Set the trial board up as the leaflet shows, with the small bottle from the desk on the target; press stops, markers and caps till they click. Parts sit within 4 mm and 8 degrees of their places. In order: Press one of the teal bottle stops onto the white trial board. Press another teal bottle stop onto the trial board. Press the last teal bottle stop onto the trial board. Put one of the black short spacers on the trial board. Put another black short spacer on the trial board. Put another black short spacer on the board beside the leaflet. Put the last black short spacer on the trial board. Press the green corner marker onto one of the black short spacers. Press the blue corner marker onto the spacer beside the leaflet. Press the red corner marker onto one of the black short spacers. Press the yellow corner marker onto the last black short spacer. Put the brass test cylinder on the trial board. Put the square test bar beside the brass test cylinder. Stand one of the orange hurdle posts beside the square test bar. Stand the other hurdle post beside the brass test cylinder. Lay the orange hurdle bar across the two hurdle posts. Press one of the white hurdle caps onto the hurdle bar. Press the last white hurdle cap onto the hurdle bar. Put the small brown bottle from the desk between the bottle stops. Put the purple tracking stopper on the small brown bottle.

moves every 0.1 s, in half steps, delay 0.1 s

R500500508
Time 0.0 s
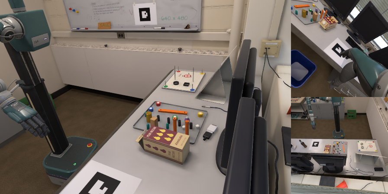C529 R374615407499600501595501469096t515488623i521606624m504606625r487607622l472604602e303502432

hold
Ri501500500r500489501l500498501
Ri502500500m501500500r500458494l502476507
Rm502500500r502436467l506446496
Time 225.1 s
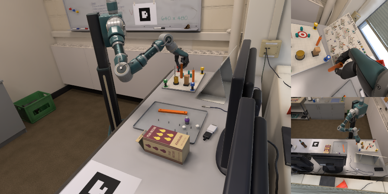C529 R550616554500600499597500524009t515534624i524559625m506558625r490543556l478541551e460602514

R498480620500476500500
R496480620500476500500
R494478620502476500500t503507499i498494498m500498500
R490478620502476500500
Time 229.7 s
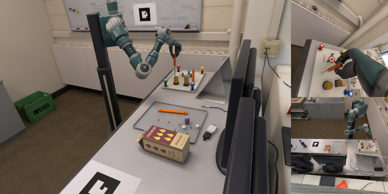C529 R546616610501600501580499560010t515533624i524559625m506558625r490543556l478541551e486611538

R498502502
R498500502
hold
hold
R498516502
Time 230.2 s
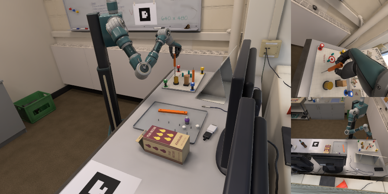C529 R547617610501600501580499560010t515533624i524559625m506558625r490543556l478541551e486612538

R498536502
R498558502
R498566500
R498576500
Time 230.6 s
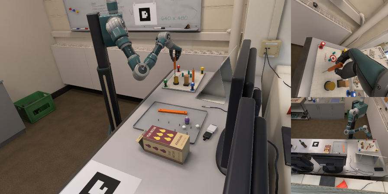C529 R547625610501600501580499559010t515533624i524559625m506558625r490543556l478541551e482613537

R496578502
R498574502
R498566502
R498550502
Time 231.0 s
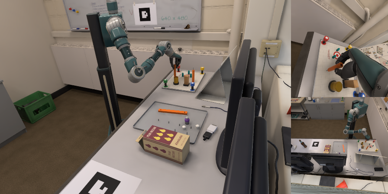C529 R547640610501600501580499560010t516533624i524559625m506558625r490543556l478541551e475616537

R498536502
R498520502
R498512502
hold
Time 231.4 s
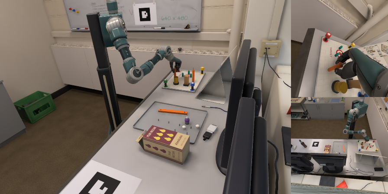C529 R546646610501600501580499559010t516533624i524559625m506558625r490543556l478541551e472618537

hold
R498502500500500500500t503509498i498494498m499498500
Rt503510497i498493498m499497499
hold
R498502502t501505499i500496499m500499500
Rt500499500i501500500m501500500
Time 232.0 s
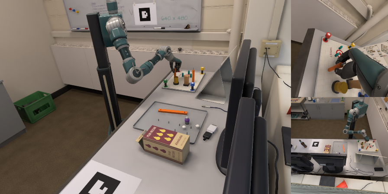C529 R547647610501600501580498560009t516534624i523559625m505557625r490543556l478541551e471618537

R498500502i500501500m501502500
Rt500498500i500502500m500502500
Rt500498500i500502500m500503500
R498498502t500497500i500503500m500504500
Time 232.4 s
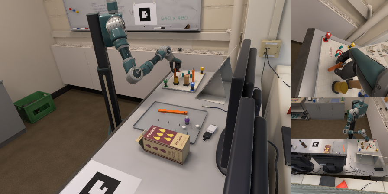C529 R547647610501600501580498559013t516532624i524561625m506559625r490543556l478541551e471618537

R498484500t500492500i500508500m500510500r500499504l500500502
R498462498t500488500i500513500m500514500l500499503
R498432494r500498507l501498506
R496406488500498500500t499494500m500507500
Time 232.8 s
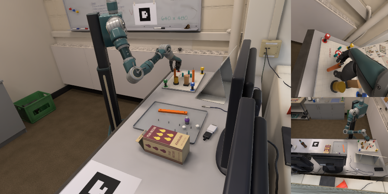C529 R546642610501600501580498559034t516522625i524571625m506571625r490542559l478541553e472617536

R495388480500496500500r499501503l500500503
R493384472500494500500i499501500r500500502l500500502
R489388460500492500500r500500502l500500502e533460471
R488394448500492502500
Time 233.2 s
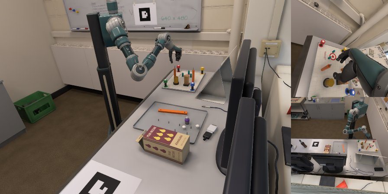C529 R546621605502600501579498562042t515518625i524575625m506575625r490541564l478540558e479612533

R484404431498490502500r500499501
R483418417498486502500r500499501
R479434403498484500500
R478450395500484500500e446452432
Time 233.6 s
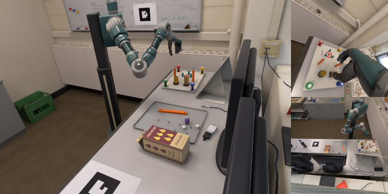C529 R544604593501600501574499567042t515518625i523575625m506575625r490540566l479539559e482602523

R476472391500482500500e430462439
R478498389500482502500e420476453
R478518387498482502500e417486465
R478530387498482502500e421496479
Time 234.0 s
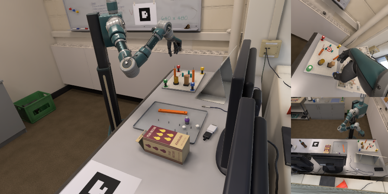C529 R539599568501600501565498576042t515518625i523575625m506575625r490540566l479540559e469594511

R478534389498482500500e432504490
R478536389498482500500
R478536389498482502500
R478536389498482502500
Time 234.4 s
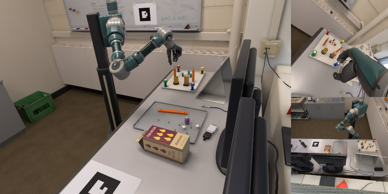C529 R535606545501600501555498584042t515518625i523575625m506575625r490540566l479540559e455595508

R480544393498484502500
R480558401498486500500
R481576413498486500500
R483590425498488500500
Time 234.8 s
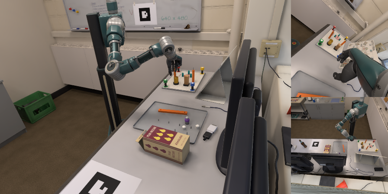C529 R532615524501600501545498589042t515518625i523575625m506575625r490540566l479540559e449595508

R486598433498488502500
R486600437498490502500
R488600438498490500500
R486600437498490500500
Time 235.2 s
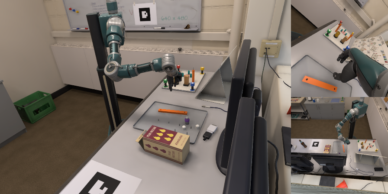C529 R530632512500600501539499592042t515518625i523575625m506575625r490540566l479540559e447597509

R488598444498490500500
R490594452498492500500
R491582466
R493562480
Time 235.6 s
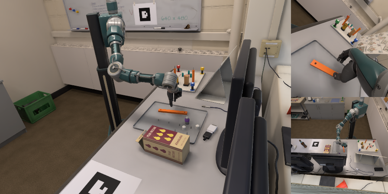C529 R528653500500600502533499594042t515518625i523575625m506575625r490540566l479540559e451599511

R496538494498498498500
R498514500
R498502502
hold
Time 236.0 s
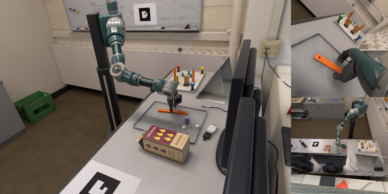C529 R527662497501600501531499595042t515518625i523575625m506575625r490540566l479540559e454600512

hold
R498508502t500506500i500495500m500496500
R498516500
R498520502i500495500m500496500
R500516502t500505500i500495500m500496500
